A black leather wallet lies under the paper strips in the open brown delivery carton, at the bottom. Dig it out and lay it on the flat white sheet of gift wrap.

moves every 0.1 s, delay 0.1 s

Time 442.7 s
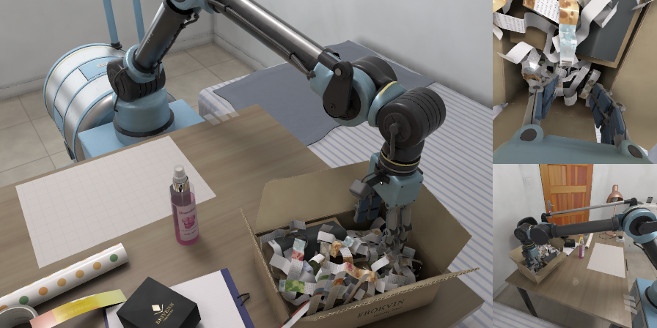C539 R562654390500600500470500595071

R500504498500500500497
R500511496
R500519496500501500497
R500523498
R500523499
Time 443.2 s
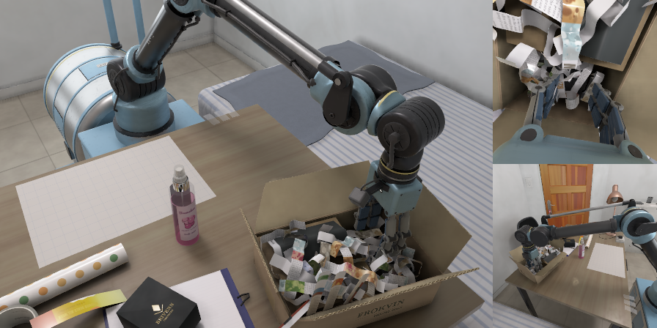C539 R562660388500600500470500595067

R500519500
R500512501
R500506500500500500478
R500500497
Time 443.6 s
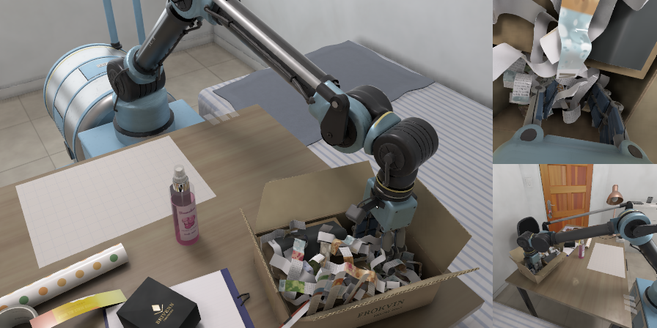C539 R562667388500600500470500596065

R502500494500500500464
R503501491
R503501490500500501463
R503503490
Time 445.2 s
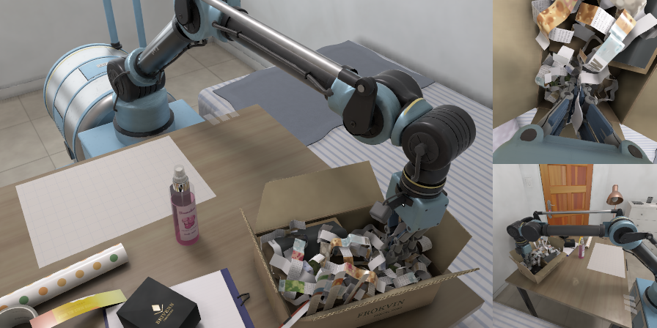C539 R567654374499600500470500595002

R501508496499500500535
R501500499
R500490499
R499479501
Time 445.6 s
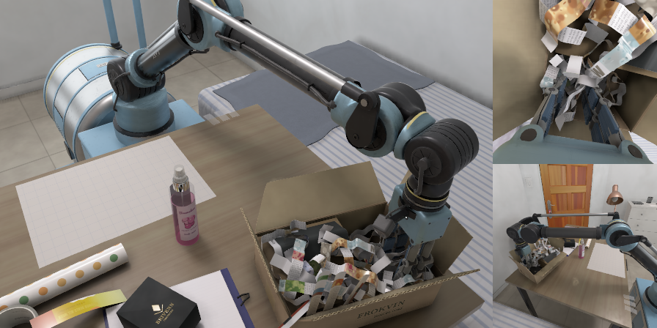C539 R568656372499600499470500595038

R498472506500499499506
R496471514500496500500
R493475521500493500500
R492484524500489500500
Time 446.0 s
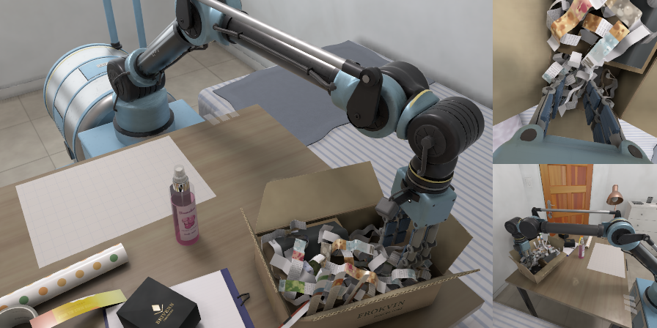C539 R567646375499600499467500594044

R492492521500487500500
R496497512500490500500
R498497505500496500503
hold
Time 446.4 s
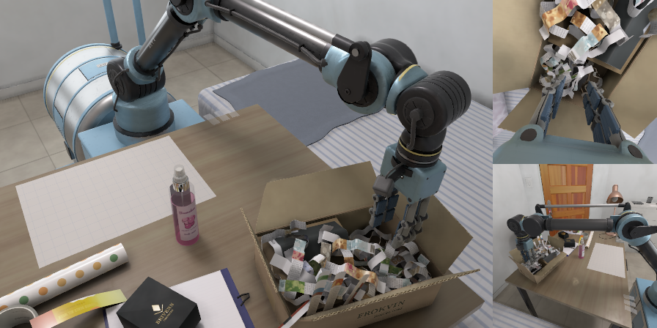C539 R565643382500600499453501588045

hold
hold
hold
hold
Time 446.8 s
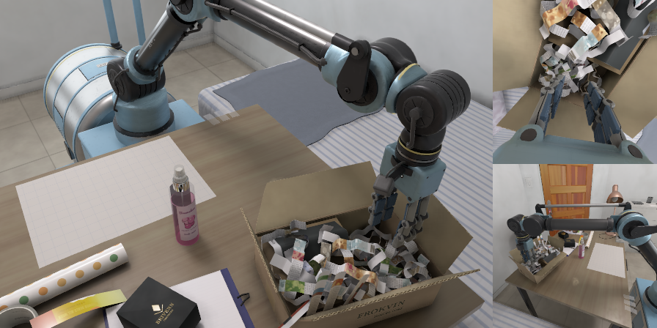C539 R565643382500600499453500588047

hold
hold
hold
hold
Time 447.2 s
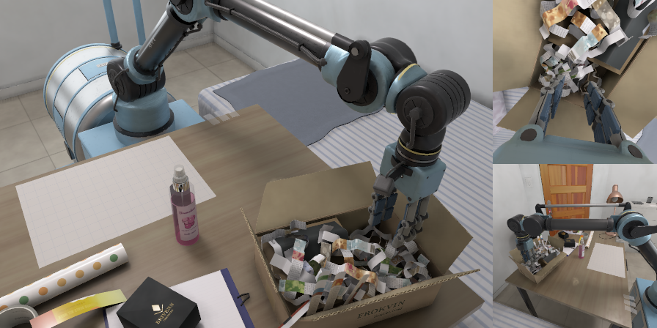C539 R565643382500600499453500588047

R499499502499494500500
R499499504499487500500
R498499505499483500500
R498499505498482500500
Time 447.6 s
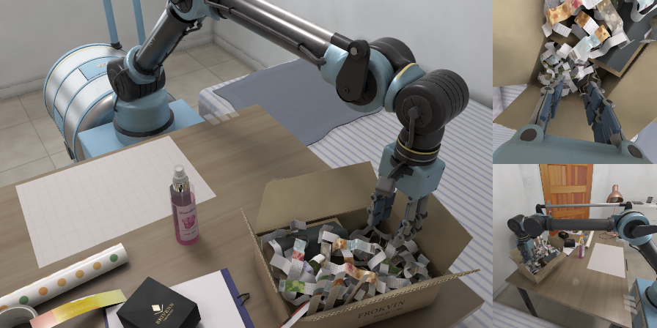C539 R565643383500600498443501582047

R498499506498481501500
R498499506498481501500
R498500506498481500500
R498499506498482500500
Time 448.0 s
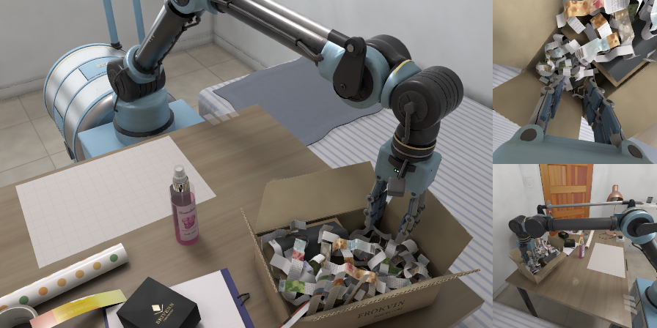C539 R564643385500600496423503564047

R499499506498482500500
R498499506498482500500
R498499506498481500500
R498500505498481501500
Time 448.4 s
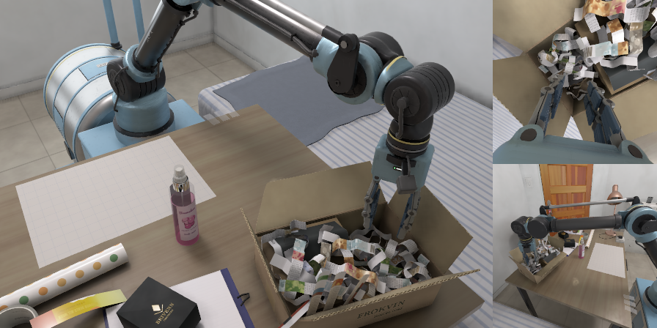C539 R563644387501600493409504541047

R498502505497482501500
R498504504495483501500
R498505504493483501500
R498507503492483501500
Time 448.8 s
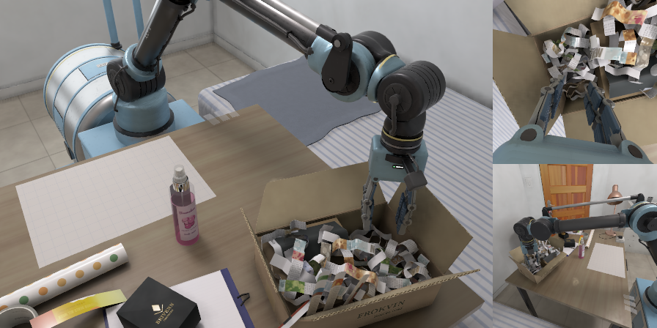C539 R563645389502599488401504515047

R497507503492483501500
R498507503492484501500
R499507504491484501500
R499507504491484501500
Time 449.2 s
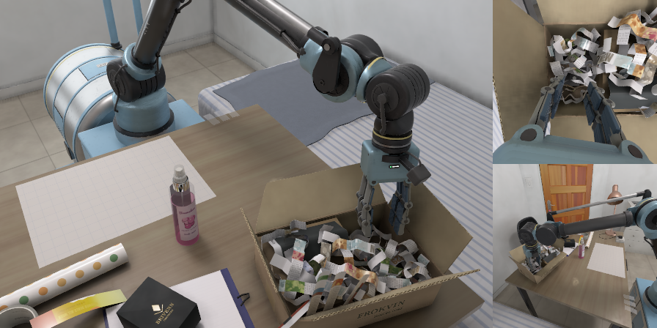C539 R562649390505597477401503490047

R498506503493485501500
R498504502494488501500
R499502502497493500500
hold
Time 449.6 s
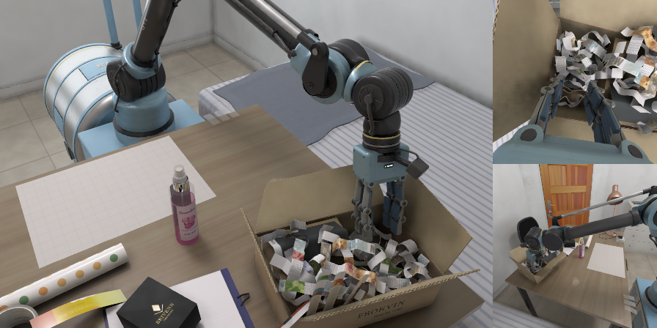C539 R562652391509595469404499471047

R499499500500500500500
hold
R499499501501500500500
R497499506506500502500
